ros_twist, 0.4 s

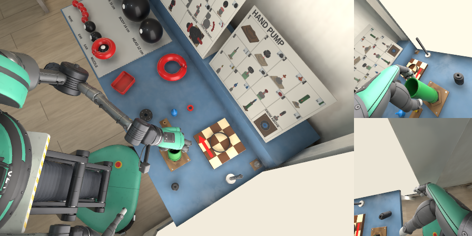R 321 -114 941, 52 55 -65, 21 -82 -52, 96, tips 15 -12 123, 21 106 124, 4 106 125, -13 107 122, -28 104 102. L 448 162 920, 0 -1 -100, -99 -13 0, 56, tips 15 -11 124, 24 -82 125, 6 -82 125, -10 -40 65, -21 -39 59. Camera 474 12 1759, -3 30 -95, 100 10 0

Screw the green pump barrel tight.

right_twist: {linear: {x: 0.000, y: 0.000, z: 0.000}, angular: {x: 0.00, y: 0.00, z: 0.00}}
right_gripper: {position: 0.096}
right_thumb: {thumb_x: 0.000, thumb_y: 0.000, thumb_z: 0.000}
right_index: {index_x: 0.000, index_y: 0.000, index_z: 0.000}
right_middle: {middle_x: 0.000, middle_y: 0.000, middle_z: 0.000}
right_ring: {ring_x: 0.000, ring_y: 0.000, ring_z: 0.000}
right_little: {little_x: 0.000, little_y: 0.000, little_z: 0.000}
left_twist: {linear: {x: -0.001, y: 0.002, z: 0.000}, angular: {x: -0.02, y: -0.01, z: 1.92}}
left_gripper: {position: 0.057}
left_thumb: {thumb_x: 0.000, thumb_y: 0.000, thumb_z: 0.000}
left_index: {index_x: 0.000, index_y: 0.000, index_z: 0.000}
left_middle: {middle_x: 0.000, middle_y: 0.000, middle_z: 0.000}
left_ring: {ring_x: 0.000, ring_y: 0.000, ring_z: 0.003}
left_little: {little_x: 0.000, little_y: 0.000, little_z: 0.000}
